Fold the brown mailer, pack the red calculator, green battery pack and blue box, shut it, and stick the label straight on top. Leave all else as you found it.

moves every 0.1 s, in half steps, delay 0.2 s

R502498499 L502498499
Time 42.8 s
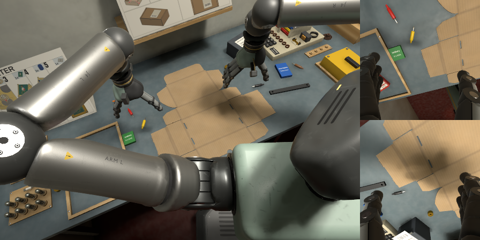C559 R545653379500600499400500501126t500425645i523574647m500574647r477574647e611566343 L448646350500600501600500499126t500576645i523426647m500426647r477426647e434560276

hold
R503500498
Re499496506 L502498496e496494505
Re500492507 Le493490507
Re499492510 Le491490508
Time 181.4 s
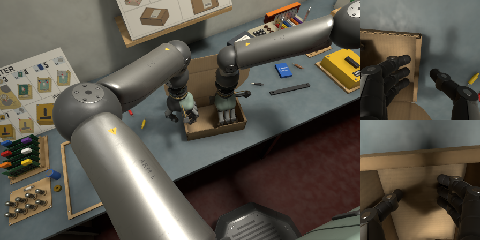C559 R525687363500600499518499402058t500461645i523537646m500537646r477537646e588580349 L485667352499600500401499483032t500525645i523476646m500475646r477475646e458566292

L493522500t500499500i500501500m500501500r500501500
L500528500t500496499i500502500m500502500r500502500
Rm500500502 L500528500t500503501i500499500r500500501e507508507
R504532495e499524498 L497528499e507510507
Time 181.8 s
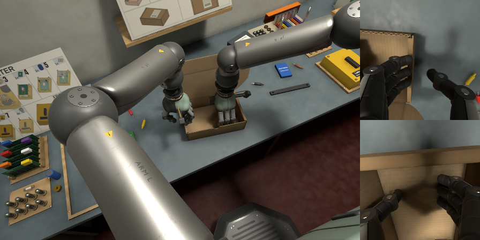C559 R525687363500600499518499402057t500462645i523537646m500537646r477537646e588580349 L482669352500600500401500483026t500521644i523480646m500477646r477479645e456566291

Ri500500502 L494526499i500496503r500497503
Rt500501501i500501502 Li500495503r500496503
Rm500503502 Li500494504r500495504
Ri500502502r500502502 Li500493504r500494504
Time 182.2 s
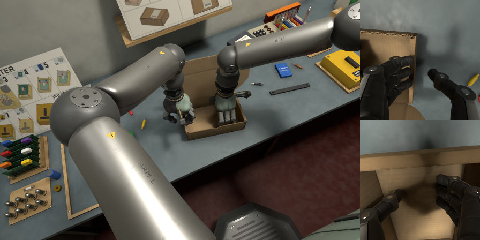C559 R525687363500600498518498402054t500463644i523535646m500535646r477535646e588581349 L483669352501600501401501483027t500523645i523482644m500478646r477481644e457566291

Rr500502501 Li500493504r500494504
Lt500501500i500491504m500499500r500492504
R503526498t500498501i500505501m500505501r500504501 L494516499t500505500i500486504m500496500r500487504
R503518498t500497501m500506501r500505501 L494502499t500508500i500481503m500492500r500482504
R503492498t500496501i500506501m500507501 L491484494t500511500i500476502m500489500r500477503
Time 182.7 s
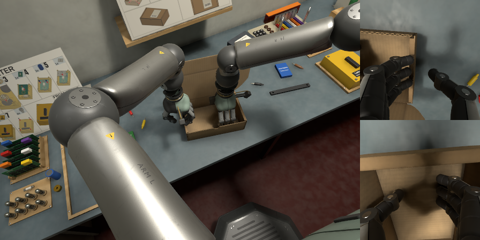C559 R525687363500600498518498402054t500464645i523536647m500535647r477536647e588581349 L482669352502600501401502483028t500523645i523481645m500478647r477480645e456566291

R504460495t500494501r500505501 L485462488499500503500t500512500i500479500m500488500r500475501
R504426491t500497500i500502500m500502500r500502500 L468444475502512503500t500513500i500491498m500488500r500490498
R506412480t500497499i500500499m500499499r500500499 L451442460503526505500t500513500i500496499m500488500r500496498
R523418476503494501500t500495499i500502499m500502499r500503499 L439460455506544506500t500513500i500496499m500488500r500497498
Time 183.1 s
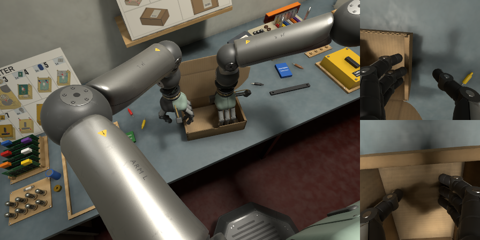C559 R525684363501600499518499402062t500461646i523540648m500541648r477540648e590578350 L479666352501600500401500483047t500533645i523459648m500468647r477459649e454563288

R543428478503484501500i500503499e545442512 L432482460507560507500t500513500i500493500m500488500r500493499e464470450
R576452490504470502500e572438514 L430494464505570508500t500513500i500490500m500488500r500490500
R610476502507458503500e604452515 L430494464508572509500t500511500i500491500m500490500r500491500
R626490509507452503500 L433496464507570507500e456508433
